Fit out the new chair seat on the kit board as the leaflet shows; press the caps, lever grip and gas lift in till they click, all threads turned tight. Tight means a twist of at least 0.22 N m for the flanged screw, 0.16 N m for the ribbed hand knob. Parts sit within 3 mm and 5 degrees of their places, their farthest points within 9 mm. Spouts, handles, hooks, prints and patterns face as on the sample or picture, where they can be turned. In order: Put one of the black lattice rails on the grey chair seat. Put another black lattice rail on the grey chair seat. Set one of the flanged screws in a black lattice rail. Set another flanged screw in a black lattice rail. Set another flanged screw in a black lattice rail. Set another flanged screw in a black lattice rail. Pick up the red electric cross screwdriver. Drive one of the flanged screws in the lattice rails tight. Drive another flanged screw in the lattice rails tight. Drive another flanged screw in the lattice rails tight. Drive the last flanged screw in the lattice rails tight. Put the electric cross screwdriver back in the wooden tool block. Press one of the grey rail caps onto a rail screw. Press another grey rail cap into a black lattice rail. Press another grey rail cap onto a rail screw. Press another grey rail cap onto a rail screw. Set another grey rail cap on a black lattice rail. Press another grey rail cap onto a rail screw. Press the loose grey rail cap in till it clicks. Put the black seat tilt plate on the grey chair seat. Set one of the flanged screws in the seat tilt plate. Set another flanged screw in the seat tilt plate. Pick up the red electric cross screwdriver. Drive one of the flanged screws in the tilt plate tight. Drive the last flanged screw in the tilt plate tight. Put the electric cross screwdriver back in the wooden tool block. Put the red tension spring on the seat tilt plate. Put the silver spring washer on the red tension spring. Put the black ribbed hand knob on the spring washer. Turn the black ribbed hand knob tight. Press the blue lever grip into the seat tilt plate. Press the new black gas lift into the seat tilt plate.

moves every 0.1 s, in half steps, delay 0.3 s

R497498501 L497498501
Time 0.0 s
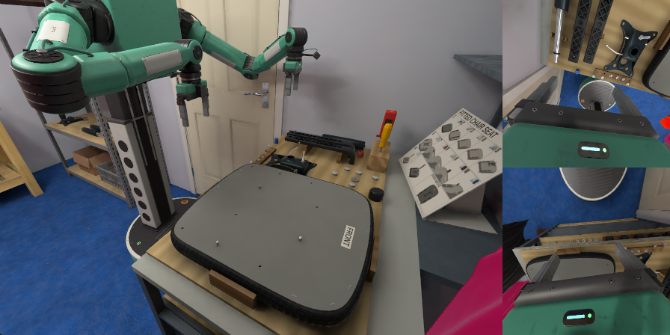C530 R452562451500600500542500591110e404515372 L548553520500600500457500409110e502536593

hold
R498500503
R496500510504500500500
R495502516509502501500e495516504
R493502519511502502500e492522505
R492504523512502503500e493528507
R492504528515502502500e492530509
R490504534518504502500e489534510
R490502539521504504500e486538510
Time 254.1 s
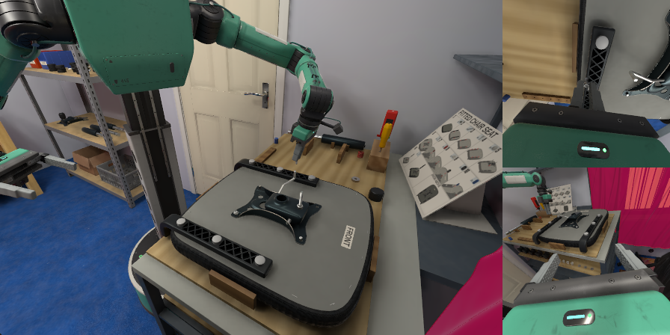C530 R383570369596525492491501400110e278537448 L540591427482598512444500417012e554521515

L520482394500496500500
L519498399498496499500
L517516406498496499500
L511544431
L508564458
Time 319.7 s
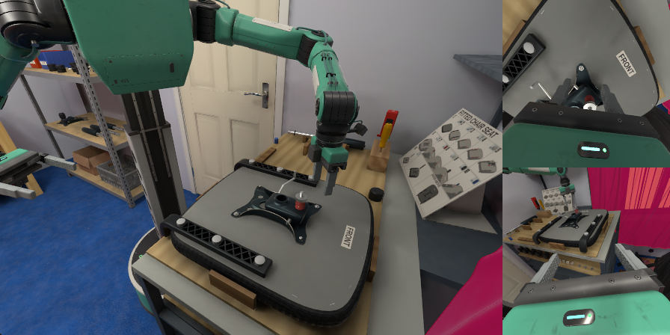C530 R383570369596525492491501400110e278537449 L550587383500600500516500401060e556508473

L597520552
L596520551e503504518
L596520551e501504513
L597520549e498508506
L595520548e497512498
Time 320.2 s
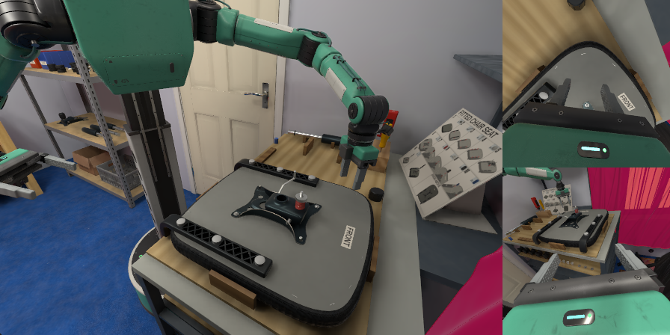C530 R383570369596525492491501400110e278537449 L576593396500600500516500401060e558509483

L592520549e495514490
L581524544e493518481
L560532533
L537536521
L515532510
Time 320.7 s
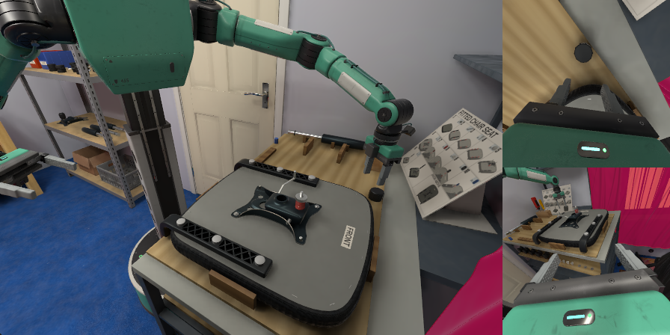C530 R383570369596525492491501400110e278537449 L601600409499600500516500401060e558511484

L502522504
L497510501
hold
hold
hold
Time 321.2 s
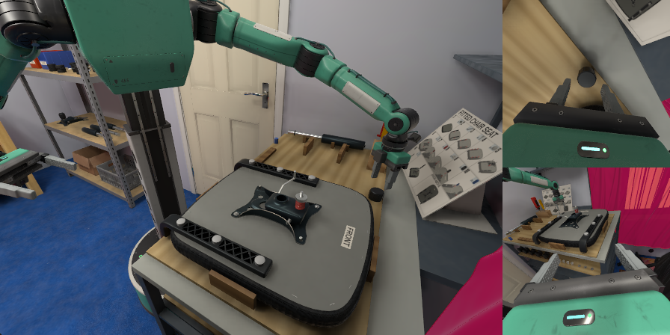C530 R383570369596525492491501400110e278537449 L611608414499600500516500401060e555516479

hold
hold
L497498501
hold
L497496501
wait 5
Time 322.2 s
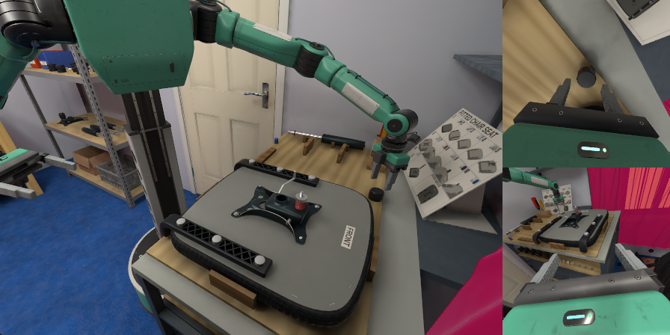C530 R383570369596525492491501400110e278537449 L611608413500600500516500401060e555516479

L497514498
L495532497
L494542498
L497542501
L499534502
L496524502
L498512503
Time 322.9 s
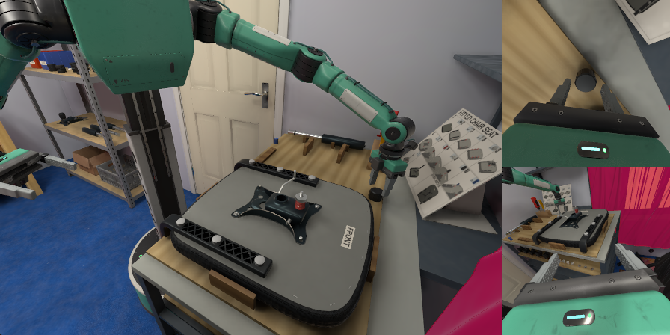C530 R383570369596525492491501400110e278537449 L610615413499600500516500401060e553520475

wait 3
L499496502500500500460
L499496502500500500460
L497498501500500500460
L497498501
hold
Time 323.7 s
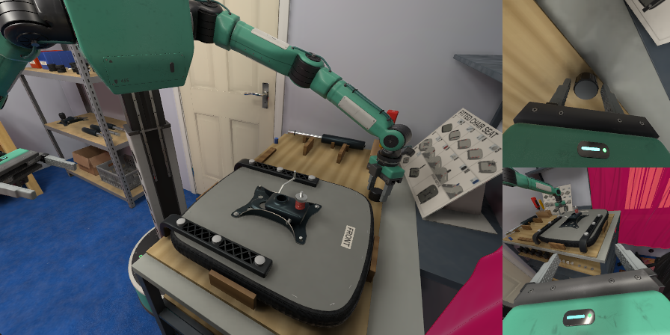C530 R383570369596525492491501400110e278537449 L610620413499600500516500401060e550524471

L499498502500500500460
L499498502500500500490
L499498502500500500490
L499492502500500500490
L499482502
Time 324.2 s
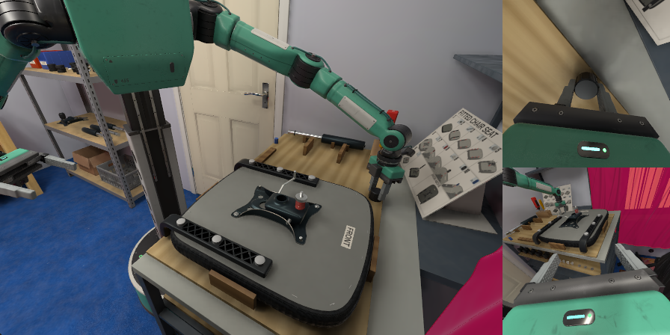C530 R383570369596525492491501400110e278537449 L610620413499600500516500401042e550524471

L492460497500498500500
L479434492500496500500e528454542
L461420483500490500500
L441424474500486500500
L425434465499482502500
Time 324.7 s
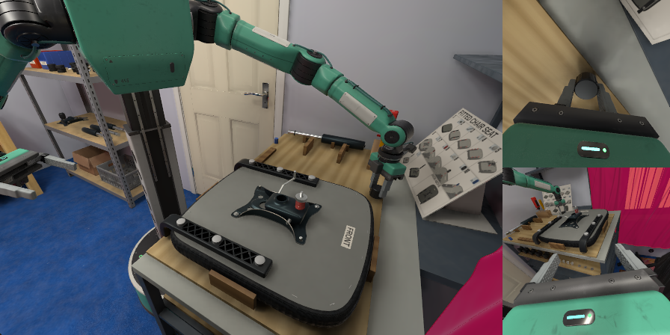C530 R383570369596525492491501400110e278537449 L609615412499600500517500401042e552522474

L417446459499480502500
L414454457500478500500e507474504
L410458455500478500500
L411458458501478503500
L411458458499478502500
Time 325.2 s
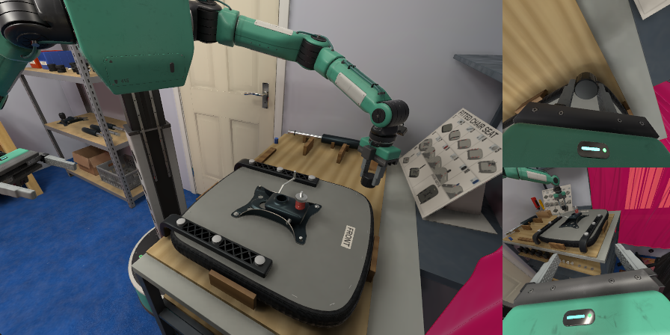C530 R383570369596525492491501400110e278537449 L592598404500600500531500405042e558511484

L411458458500476500500
L411458458500476500500e498488470
L412458456500478500500e496484465
L412460456500478500500e495486464
L411460458500478500500
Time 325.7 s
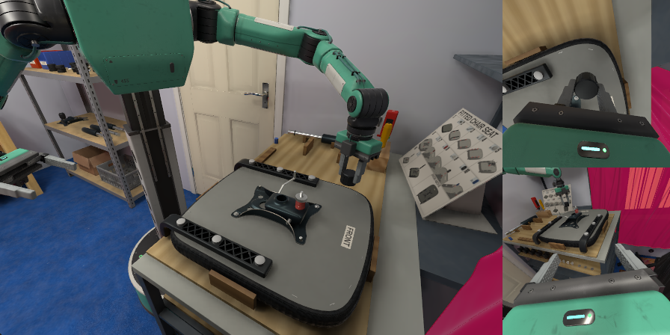C530 R383570369596525492491501400110e278537449 L572588393500600500548500412042e558507482

L412458459499478502500
L412458459499478502500
L417462459500478500500e486492451
L430476465500482500500e485496453
L448498477500488500500e487500464
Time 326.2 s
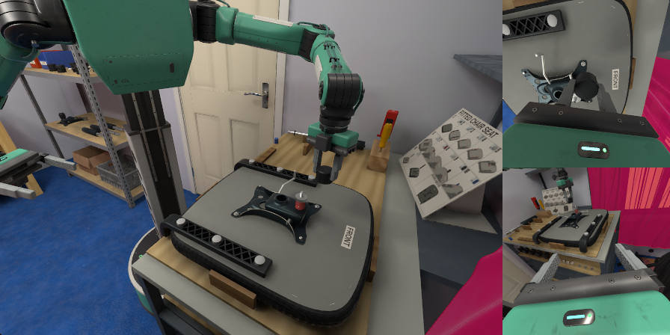C530 R383570369596525492491501400110e278537449 L546577381500600500567500425042e557504473

L468516487499492502500e491508477
L486522496e493514489
L498520503
hold
hold
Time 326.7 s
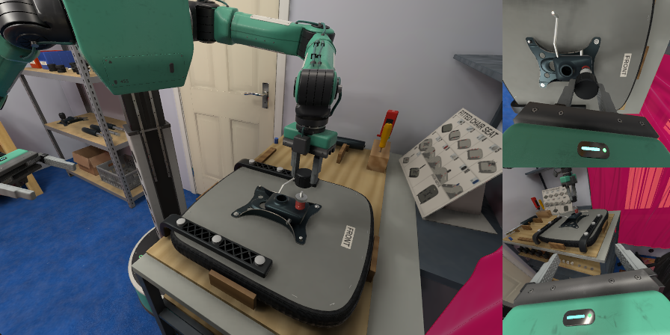C530 R383570369596525492491502400110e278537449 L532575373500600500576500435042e554503463

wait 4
L499498502
L499500502
L499510502
L499520502
L501522503
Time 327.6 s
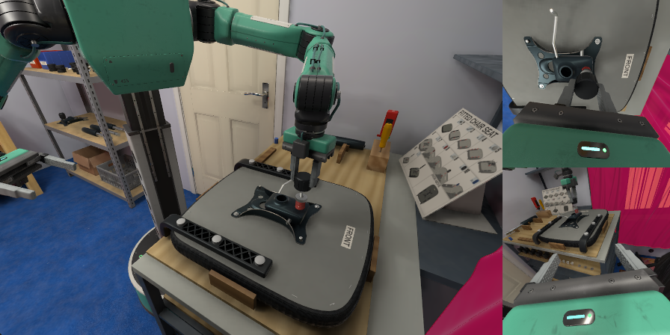C530 R383570369596525492491501400110e278537449 L532577373500600500576500434042e554505463

L501518503
L499516502
L499516502
hold
hold
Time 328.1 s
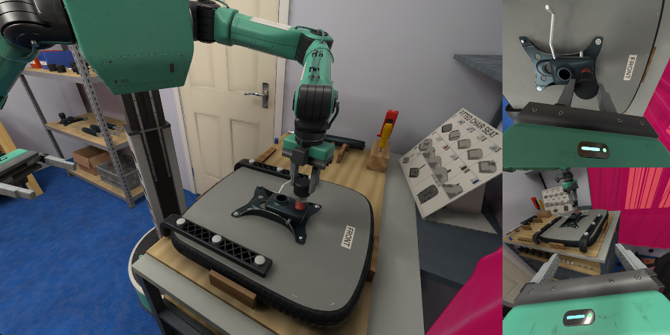C530 R383570369596525492491501400110e278537449 L532582373500600500576500434042e553507463

L502500501500500500500
hold
hold
L502500501500544500500
L502500501500586500500e500490496
L502500501500606500500
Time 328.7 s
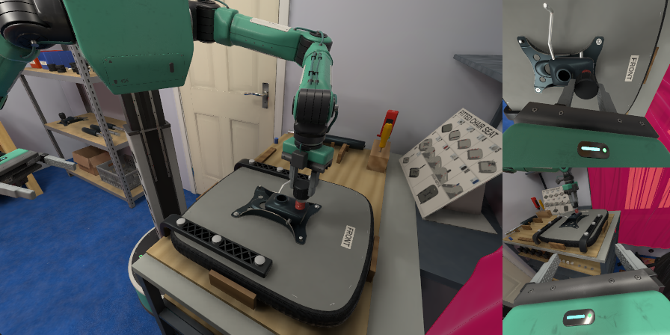C530 R383570369596525492491501400110e278537449 L532584373500600500575500434042e553508462

L502500501500608500500
L502500501500610500500e500490496
L502500501500608500500
L501500498500608500500
L501500498500608500500e499490494
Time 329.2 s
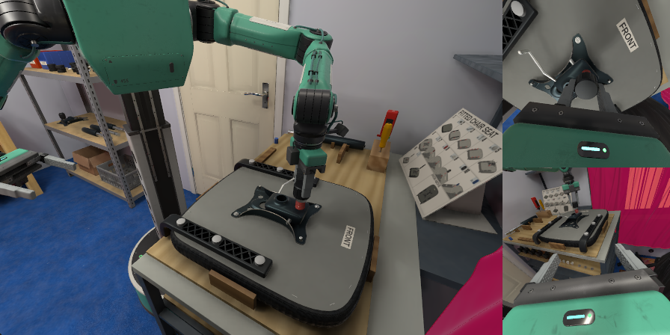C530 R383570369596525492491501400110e278537449 L532584374500600501507501400042e553507462

L501500498500610500500
L501498498498608499500
L501498498498608499500e500490496
L501498498498610499500
L499498497498610499500
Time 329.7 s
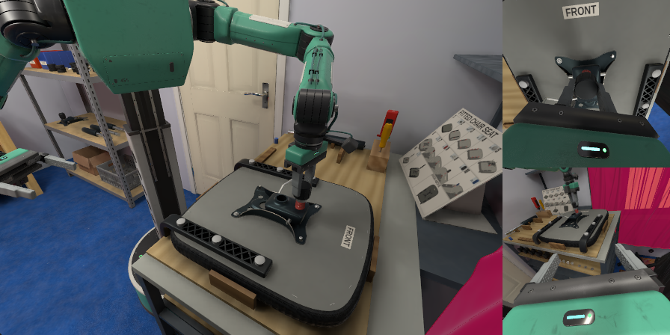C530 R383570369596525492491501400110e278537448 L532584374500600501421500438042e553505461

L499498497499610502500e499494494
L499498497499608502500
L499498497499608502500e500488496
L499498497499610502500
L499498497499610502500
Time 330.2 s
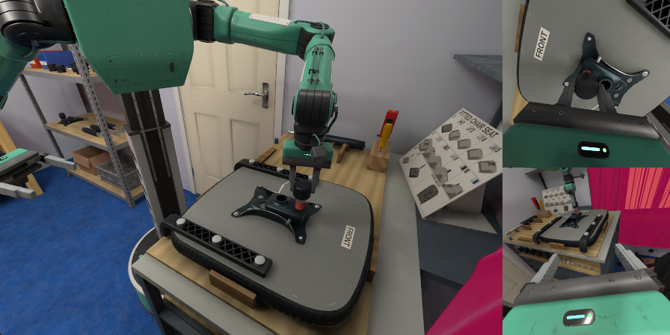C530 R383570369596525492491501400110e278537448 L533584374500600501405500531042e553503460

L498498499499610502500
L498498499499608502500e499492494
L498498499500608500500
L498498499500608500500
L498498499500608500500e499494494
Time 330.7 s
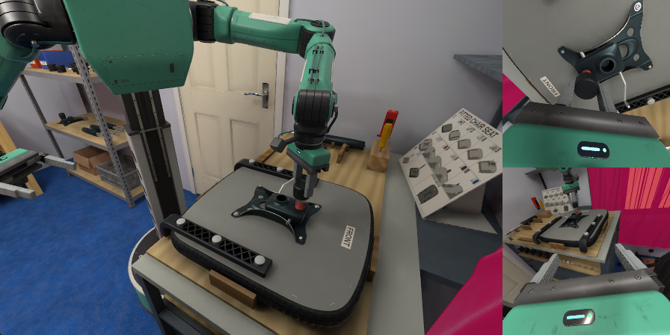C530 R383570369596525492491501400110e278537448 L533584374500600500473500596042e553501460

L498498499500610500500
L498498499500608500500
L497496501500608500500e499494494
L497496501500608500500
L497496501500600500500
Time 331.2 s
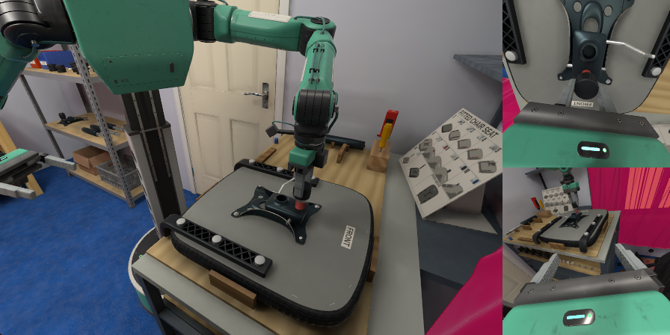C530 R383570369596525492491501400110e278537449 L533584374500600501565500576042e553499459

L499496502500564500500
hold
hold
hold
L499498502500500500510
